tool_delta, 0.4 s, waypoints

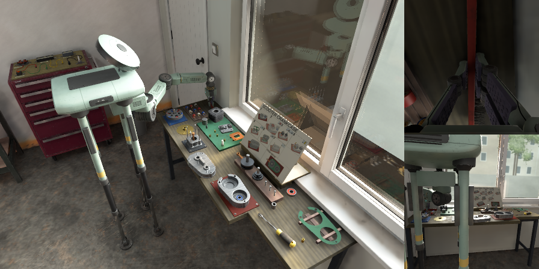R 20 1197 2011, -1 100 4, 97 0 22, 10. Base. Camera 1209, -3 60 80, 100 4 0

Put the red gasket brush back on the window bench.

R500500499500500500520 B500500500
